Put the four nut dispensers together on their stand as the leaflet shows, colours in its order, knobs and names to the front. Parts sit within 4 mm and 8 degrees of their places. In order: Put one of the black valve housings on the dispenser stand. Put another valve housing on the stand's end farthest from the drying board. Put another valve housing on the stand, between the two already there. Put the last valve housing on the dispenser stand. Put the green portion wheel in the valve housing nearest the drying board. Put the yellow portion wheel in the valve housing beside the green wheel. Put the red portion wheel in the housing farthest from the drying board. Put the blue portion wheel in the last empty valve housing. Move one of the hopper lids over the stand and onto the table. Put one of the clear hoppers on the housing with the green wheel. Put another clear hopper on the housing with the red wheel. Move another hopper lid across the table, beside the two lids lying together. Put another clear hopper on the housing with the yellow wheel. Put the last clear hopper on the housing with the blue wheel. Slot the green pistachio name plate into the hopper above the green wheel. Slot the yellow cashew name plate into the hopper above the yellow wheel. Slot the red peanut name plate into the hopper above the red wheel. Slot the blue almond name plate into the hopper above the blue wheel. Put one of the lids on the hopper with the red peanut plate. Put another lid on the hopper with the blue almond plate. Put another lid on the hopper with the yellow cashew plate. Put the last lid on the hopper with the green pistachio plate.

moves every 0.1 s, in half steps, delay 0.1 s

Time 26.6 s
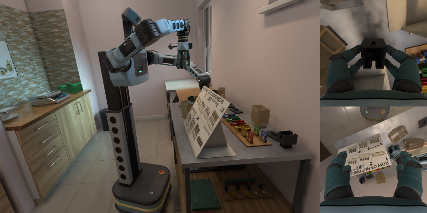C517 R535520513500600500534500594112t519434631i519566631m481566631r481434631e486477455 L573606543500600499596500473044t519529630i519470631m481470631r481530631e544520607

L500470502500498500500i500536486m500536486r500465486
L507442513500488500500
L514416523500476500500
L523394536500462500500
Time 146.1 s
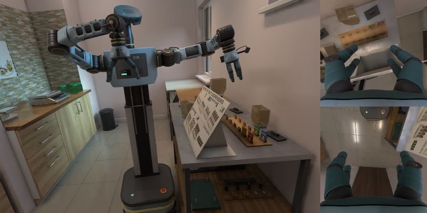C517 R456522445500600500600500508112t519434631i519566631m481566631r481434631e382478464 L594537469525597493470501404070t519543631i519457631m481457631r481543631e579499548

L549524524503458511500t500501500i500499500
L560540528503446515500
L565550531501436519500
L564554533498430520500
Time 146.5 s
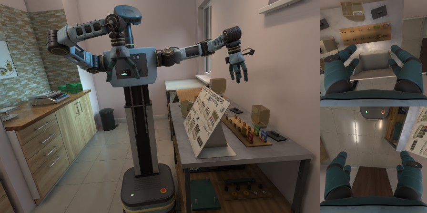C517 R456522445500600500600500508112t519434631i519566631m481566631r481434631e382478464 L601540472520598499490501400074t519545631i519455631m481456631r481544631e579499548

L564554533496428519500
L561552534494426518500
L560552533492426518500
L560552533490426517500
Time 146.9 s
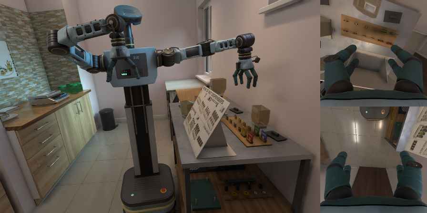C517 R456522445500600500600500508112t519434631i519566631m481566631r481434631e382478464 L612550477507600503530500405074t519545631i519455631m481455631r481544631e579499547

L561552531488428516500
L561552531486428515500
L560554533486428512500
L560556533484426511500
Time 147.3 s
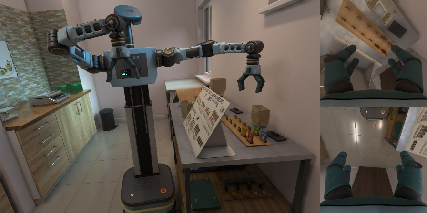C517 R456522445500600500600500508112t519434631i519566631m481566631r481434631e382478464 L622559482496600497566501425074t519545631i519455631m481455631r481545631e579500546

L561558534483428509500
L563562535482428508500
L567564537481432505500
L567562537482438503500
